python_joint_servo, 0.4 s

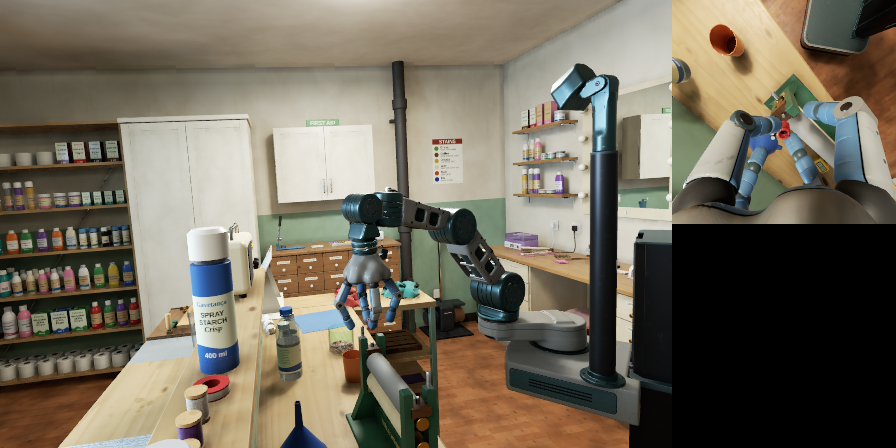R joints -33 -36 33 50 -4 99 -71, 356 505 248, 0 -3 -100, -80 59 -2, 13, tips 0 -17 157, 47 0 157, 0 15 158, -47 0 158. Torso joints 586. Base. Camera -159 1212 564, 65 -76 -10, -76 -64 -6
arm.servo_j([-0.576, -0.627, 0.570, 0.881, -0.064, 1.724, -1.239])
arm.gripper.move(0.013)
arm.move_thumb(0.000, -0.017, 0.157)
arm.move_index(0.047, 0.000, 0.157)
arm.move_middle(0.000, 0.015, 0.158)
arm.move_ring(-0.047, 0.000, 0.158)
torso.move(0.586)
base.move(0.000, 0.000, 0.000)

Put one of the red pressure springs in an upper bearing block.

arm.servo_j([-0.515, -0.694, 0.574, 0.963, -0.136, 1.637, -1.159])
arm.gripper.move(0.000)
arm.move_thumb(0.000, -0.014, 0.156)
arm.move_middle(0.000, 0.010, 0.156)
